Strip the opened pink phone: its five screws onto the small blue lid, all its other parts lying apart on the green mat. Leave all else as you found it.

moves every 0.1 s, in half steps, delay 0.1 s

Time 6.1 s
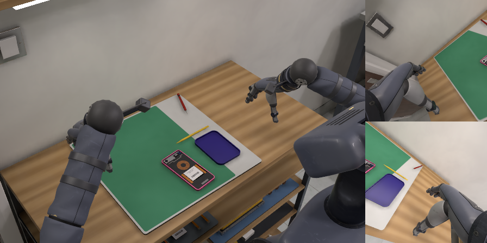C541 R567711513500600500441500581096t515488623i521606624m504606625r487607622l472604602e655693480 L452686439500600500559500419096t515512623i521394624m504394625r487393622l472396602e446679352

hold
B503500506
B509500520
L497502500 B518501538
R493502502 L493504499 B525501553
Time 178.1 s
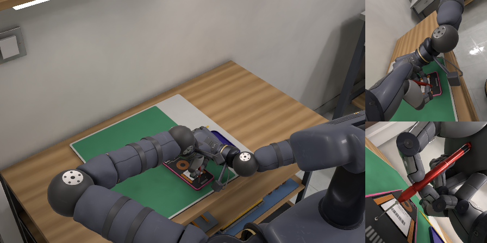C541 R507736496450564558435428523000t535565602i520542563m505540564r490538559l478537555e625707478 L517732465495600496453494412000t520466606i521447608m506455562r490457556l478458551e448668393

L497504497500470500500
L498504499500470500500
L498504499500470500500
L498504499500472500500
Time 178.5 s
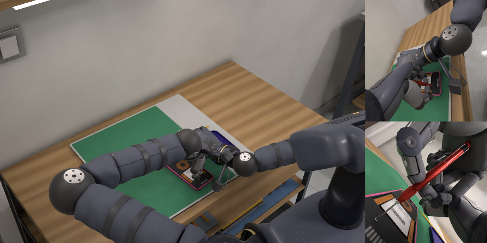C541 R507736496450564558435428523000t535565602i520542563m505540564r490538559l478537555e625707478 L516732465497600495473494404000t520466606i521447608m506455562r490457556l478458551e449668394

L498504499499478502500
L498504499499484502500
Lt499494497i499506497
hold
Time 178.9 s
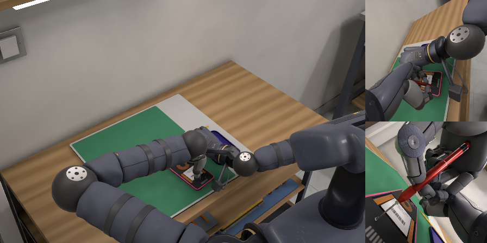C541 R507736496450564558435428523000t535565602i520542563m505540564r490538559l478537555e625707478 L516732464497600494488494401000t520466606i521447608m506455562r490457556l478458551e449669396

hold
hold
hold
hold
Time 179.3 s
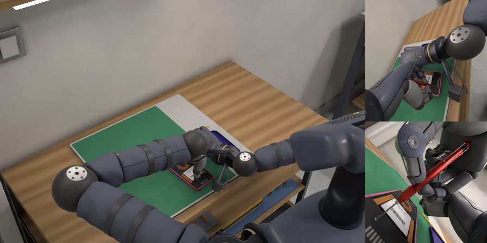C541 R507736496450564558435428523000t535565602i520542563m505540564r490538559l478537555e625707478 L516732464497600494488494401000t520466606i519447608m506455562r490457556l478458551e450669396

L500500500
L500496500500502500500
L503494500502512504500
L504492498505526509500e500490497
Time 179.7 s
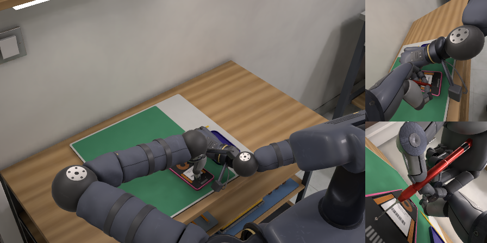C541 R507736496450564558435428523000t535565602i520542563m505540564r490538559l478537555e625707478 L516732464497600494486494401000t519466607i519447608m506455562r490457556l478458551e450668396

L506494499505544507500e496490489
L503496500502558501500
L502498501500568500500
L502496501500574500500
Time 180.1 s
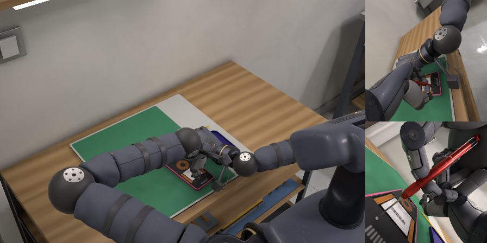C541 R507736496450564558435428523000t535565602i520542563m505540564r490538559l478537555e625707478 L517731464492600499452495412000t519466607i519447608m506455562r490457556l478458551e449667393

L503498503500578500500
L504500501500578500500
L506500499500572500500
L504500498501562498500
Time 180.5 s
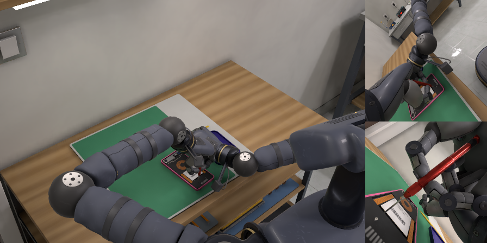C541 R507736496450564558435428523000t535565602i520542563m505540564r490538559l478537555e625707478 L518730465492600503413495452000t519466607i519447608m506455562r490457556l478458551e448670393

L501500498501548498500
L501502498500534500500
L501504498t499495497e505502509
L500504500500502500500e502494501
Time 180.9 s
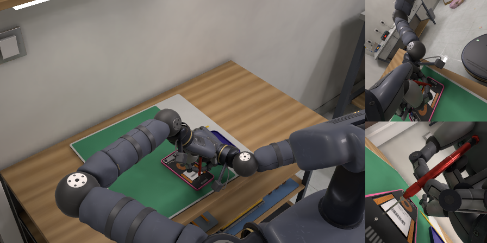C541 R507736496450564558435428523000t535565602i520542563m505540564r490538559l478537555e625707478 L518731465495600506402496482000t519466607i519447608m506455562r490457556l478458551e450675397

L500504500500496500500
L500502500500494500500
L500500500500494500500
hold
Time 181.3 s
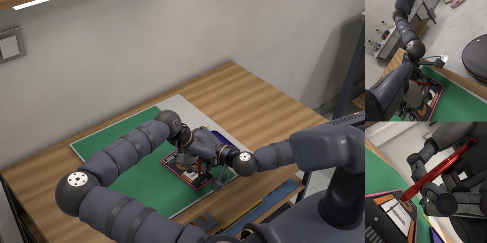C541 R507736496450564558435428523000t535565602i520542563m505540564r490538559l478537555e625707478 L518731465495600506402496479000t519466607i519447608m506455562r490457556l478458551e450675397

L500502500
L500502500500498500500
hold
hold
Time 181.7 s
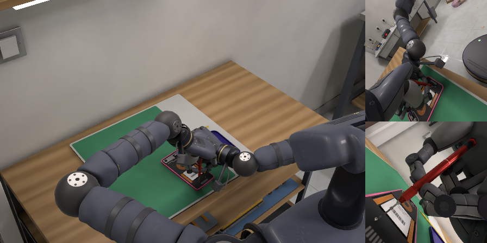C541 R507736496450564558435428523000t535565602i520542563m505540564r490538559l478537555e625707478 L518732465494600505403496477000t519466607i519447608m506455562r490457556l478458551e450675397

L500498500
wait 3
L500500500500498500500
hold
L500500497500498500500
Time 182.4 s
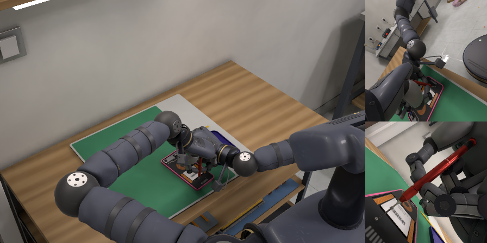C541 R507736496450564558435428523000t535565602i520542563m505540564r490538559l478537555e625707478 L518732465494600505403496477000t519466607i519447608m506455562r490457556l478458551e450675397

Lt498495497i501507496
L500498500500498500500
L500498500t498496497i501506496
Lt499497498i501505497
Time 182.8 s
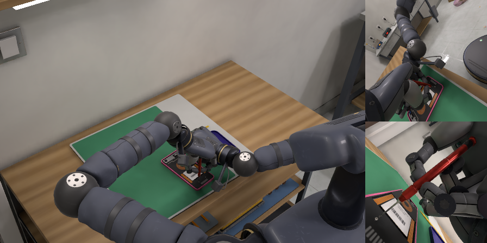C541 R507736496450564558435428523000t535565602i520542563m505540564r490538559l478537555e625707478 L518731465494600505403496475000t517466607i519447608m506455562r490457556l478458551e449675397

Lm500500501
hold
hold
L500500500500498500500
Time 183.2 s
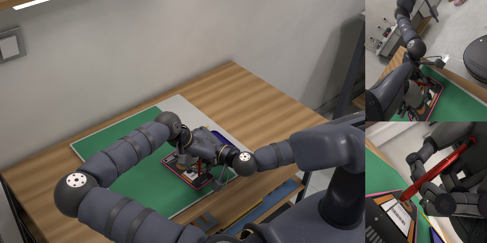C541 R507736496450564558435428523000t535565602i520542563m505540564r490538559l478537555e625707478 L518731465494600505403496475000t517466607i519446608m506455563r490457556l478458551e449674397

hold
L501500498
L500500497500498500500
hold
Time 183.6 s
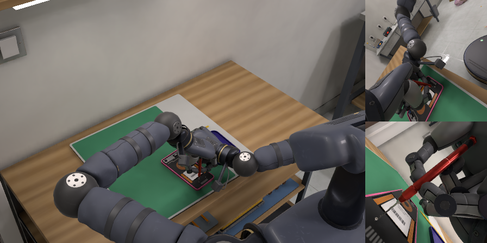C541 R507736496450564558435428523000t535565602i520542563m505540564r490538559l478537555e625707478 L518732465494600505403496474000t517466607i519446608m506455563r490457556l478458551e449674396

L500500500500498500500
hold
L501498498
hold
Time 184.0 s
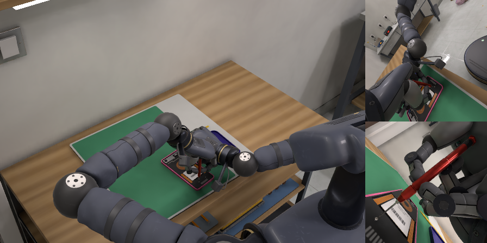C541 R507736496450564558435428523000t535565602i520542563m505540564r490538559l478537555e625707478 L518732464494600505404496473000t517466607i519446608m506455563r490457556l478458551e449674396

hold
L500500500
hold
hold
L500500500499498502500
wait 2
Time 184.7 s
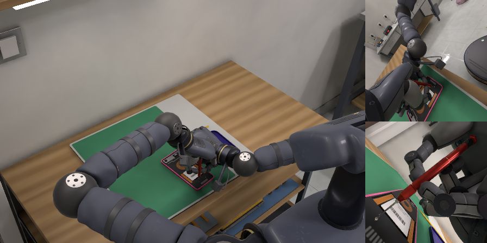C541 R507736496450564558435428523000t535565602i520542563m505540564r490538559l478537555e625707478 L518732464494600505404495472000t517466607i519446608m506455563r490457556l478458551e449674396

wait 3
L502500501497498500500
hold
L500500500500500500500
hold
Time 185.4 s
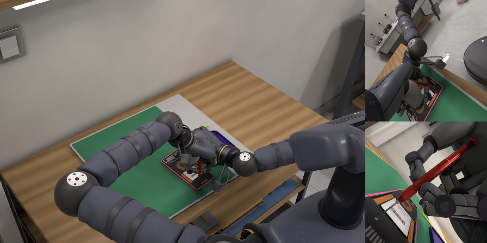C541 R507736496450564558435428523000t535565602i520542563m505540564r490538559l478537555e625707478 L518732465494600503404495471000t517466607i519446608m506455563r490457556l478458551e450674397

hold
L500498500
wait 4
L500500500500498500500
hold
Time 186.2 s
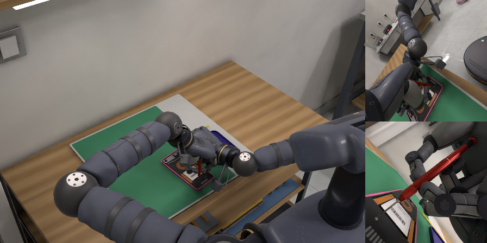C541 R507736496450564558435428523000t535565602i520542563m505540564r490538559l478537555e625707478 L518731464494600504404495472000t517466607i519446608m506455563r490457556l478458551e449674396

hold
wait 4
L500502500500498500500
L500504500500496500500
L500504500500492500500
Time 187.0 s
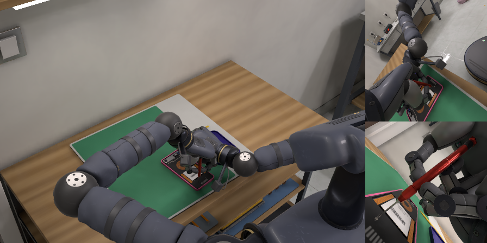C541 R507736496450564558435428523000t535565602i520542563m505540564r490538559l478537555e625707478 L518732465494600504405495470000t517466607i519446608m506455563r490457556l478458551e449674396

L500506500500486500500
L500506500500480500500i501506496
L498504499500474500500t500496497
L498504499500472500500t500495497
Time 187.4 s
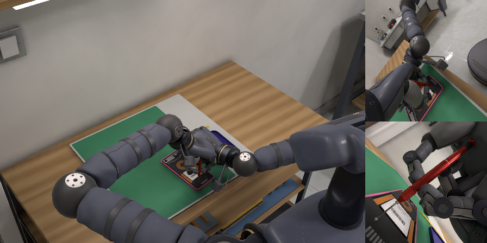C541 R507736496450564558435428523000t535565602i520542563m505540564r490538559l478537555e625707478 L518732465493600503408495461000t517466607i519447608m506455563r490457556l478458551e449673395

L498504499500472500500e499484494
L498504499500472500500
L500504500500472500500
L500504500500478500500
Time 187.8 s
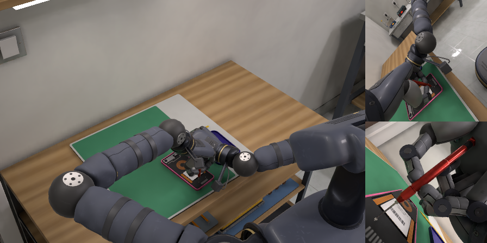C541 R507736496450564558435428523000t535565602i520542563m505540564r490538559l478537555e625707478 L518732465493600502418495443000t517466606i519446608m506455563r490457556l478458551e448670393

L498504499500486500500
hold
hold
hold
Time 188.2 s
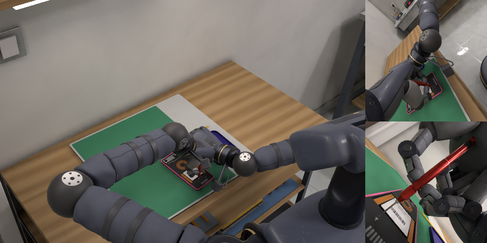C541 R507736496450564558435428523000t535565602i520542563m505540564r490538559l478537555e625707478 L517732465493600501425495434000t517466606i519446608m506455563r490457556l478458551e448669392

L500500500
L500496500
L502496501500518500500t500496498i501506497m500500499
L503496500498534499500t500497498i501505497
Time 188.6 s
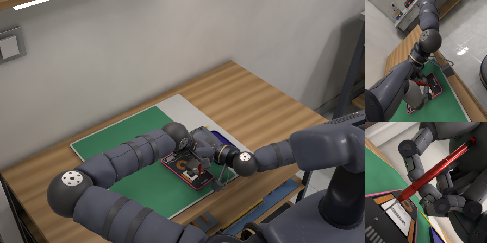C541 R507736496450564558435428523000t535565602i520542563m505540564r490538559l478537555e625707478 L517732465493600501425495434000t517466606i519446608m506455563r490457556l478458551e448669392

L503498500498538499500
L503498500500530500500m500500501
hold
L500500500500500500500
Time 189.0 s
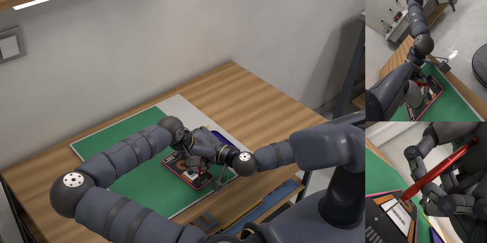C541 R506736496450564558435428523000t535565602i520542563m505540564r490538559l478537555e625707478 L518731465493600502411495454000t517466607i519446608m506455563r490457556l478458551e448672394

L500500500500496500500e502492501
L498502499500494500500
hold
hold
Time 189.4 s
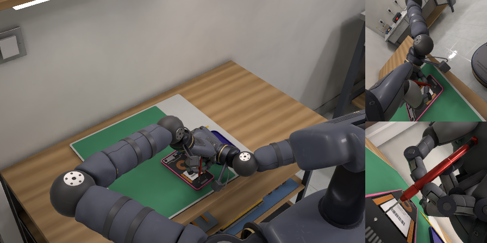C541 R507736496450564558435428523000t535565602i520542563m505540564r490538559l478537555e625707478 L518731465493600502412495453000t517466607i519446608m506455563r490457556l478458551e448671394

L500500500500498500500
hold
hold
hold
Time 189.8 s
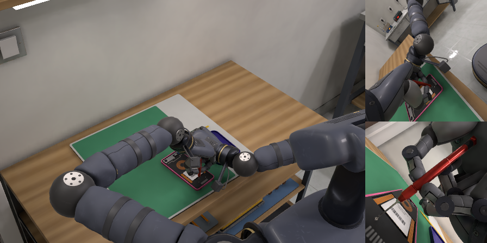C541 R507736496450564558435428523000t535565602i520542563m505540564r490538559l478537555e625707478 L518732465493600502413495452000t517466607i519446608m506455563r490457556l478458551e448671394

hold
L500502500500498500500
L500504500500496500500
L500504500500492500500
L500504500500488500500
L500504500500480500500
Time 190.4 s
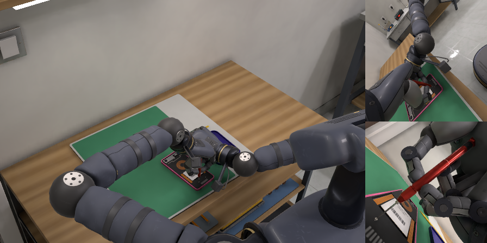C541 R507736496450564558435428523000t535565602i520542563m505540564r490538559l478537555e625707478 L518732465493600502415495448000t517466607i519446608m506455563r490457556l478458551e448671394

L498504499499474502500t500496497i501506497
L498504499499472502500t500495497m500500499
L498504499500472500500e501484496
L498504499500470500500
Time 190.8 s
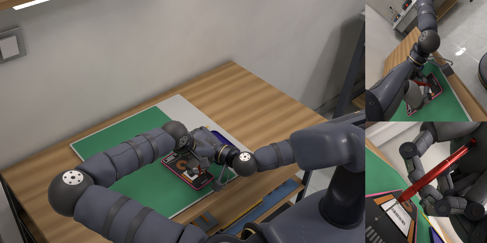C541 R507736496450564558435428523000t535565602i520542563m505540564r490538559l478537555e625707478 L518732465493600501425495435000t517466606i519446608m506455563r490457556l478458551e448669393

L497504500500472500500
L500504500500478500500
L500504500500486500500
L500504500500492500500
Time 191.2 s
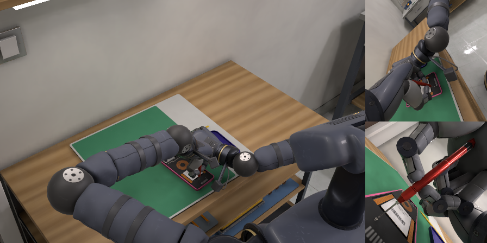C541 R507736496450564558435428523000t535565602i520542563m505540564r490538559l478537555e625707478 L517732465493600499439495421000t517466606i519446608m506455563r490457556l478458551e448666393

hold
hold
hold
L500500500
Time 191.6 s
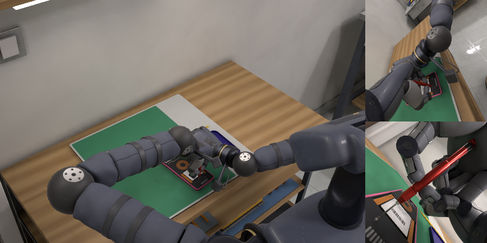C541 R507736496450564558435428523000t535565602i520542563m505540564r490538559l478537555e625707478 L517732465493600499442495419000t517466606i519446608m506455563r490457556l478458551e448666393

L500496500499504502500
L500494500500520500500t500496497
L501496498500534500500t500497498i501505498
L501498498498536499500
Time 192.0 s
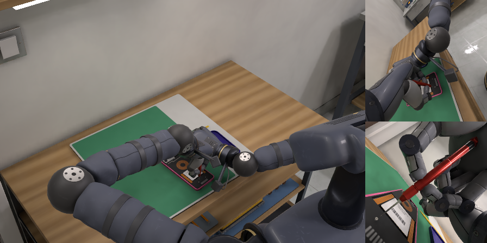C541 R507736496450564558435428523000t535565602i520542563m505540564r490538559l478537555e625707478 L517731465493600499436495423000t517466606i519446608m506455563r490457556l478458551e448666393

L503498500498530499500i501505497m500500501
L502500501
L500500500500502500500
L500502500500496500500
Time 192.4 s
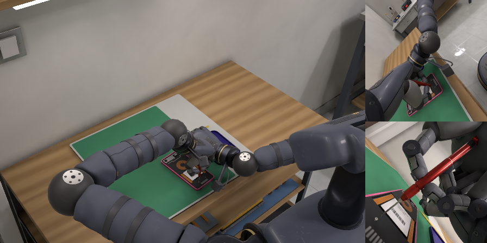C541 R507736496450564558435428523000t535565602i520542563m505540564r490538559l478537555e625707478 L518731465493600500422495438000t517466607i519446608m506455563r490457556l478458551e448668393

L500502500500494500500
hold
L500500500500496500500
Le502492501
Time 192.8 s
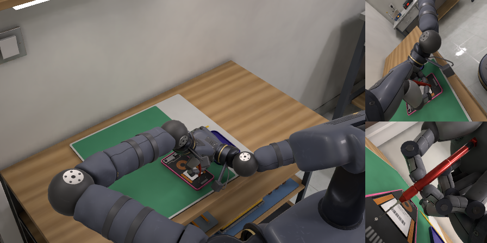C541 R507736496450564558435428523000t535565602i520542563m505540564r490538559l478537555e625707478 L518731465493600500424495435000t517466607i519446608m506455563r490457556l478458551e448668393

hold
hold
hold
hold
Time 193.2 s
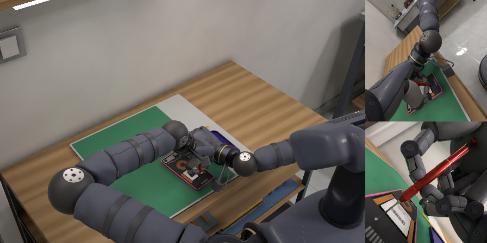C541 R507736496450564558435428523000t535565602i520542563m505540564r490538559l478537555e625707478 L518732465493600500425495434000t517466607i519446608m506455563r490457556l478458551e448667393

hold
L500500497502498501500
hold
L500500500500498500500
hold
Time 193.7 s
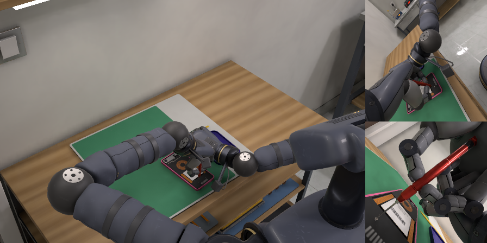C541 R507736496450564558435428523000t535565602i520542563m505540564r490538559l478537555e625707478 L518732464493600500425495434000t517466607i519446608m506455563r490457556l478458551e448667393

hold
hold
L501498498500498500500
hold
L500500500500500500500
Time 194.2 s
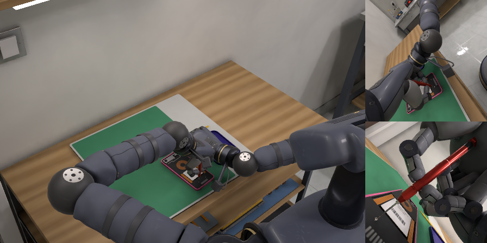C541 R507736496450564558435428523000t535565602i520542563m505540564r490538559l478537555e625707478 L518732465493600500426495433000t517466607i519446608m506455563r490457556l478458551e448667393

hold
hold
L500502500
L501504498500496500500
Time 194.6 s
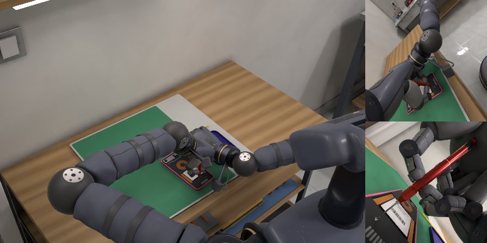C541 R507736496450564558435428523000t535565602i520542563m505540564r490538559l478537555e625707478 L518732465493600500426495433000t517466607i519446608m506455563r490457556l478458551e448667393

L500504497500492500500
L498504499500488500500
L498504499500480500500i501506497
L498504499500474500500t500496497
